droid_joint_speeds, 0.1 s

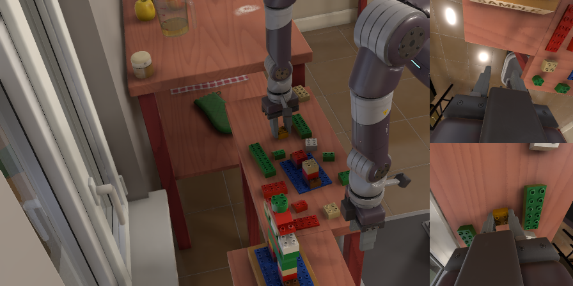R joints -3 63 33 82 1 2 83, 404 -168 782, 0 0 -100, -98 -18 0, 30. L joints 21 50 34 100 1 -4 -20, 340 296 842, 0 0 -100, 3 -100 0, 45. Torso joints 830. Base. Camera 656 958 1759, -3 -75 -65, -98 15 -12

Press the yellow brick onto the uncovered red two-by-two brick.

[-0.25, -0.31, 0.02, 0.27, -0.03, 0.01, 0.28, 1.00, 0.01, 0.00, 0.00, 0.00, -0.02, 0.00, 0.01, 0.52, 0.000, 0.000, 0.000, 0.00]
